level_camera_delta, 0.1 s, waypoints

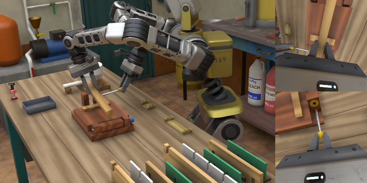R -106 650 1651, -47 85 -22, -43 0 91, 17. L -216 597 1527, 26 96 -8, -90 22 -37, 23. Base. Camera 1572, -2 37 93, 100 6 0

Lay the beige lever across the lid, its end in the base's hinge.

R500500500500501500484 L504510507498495500477
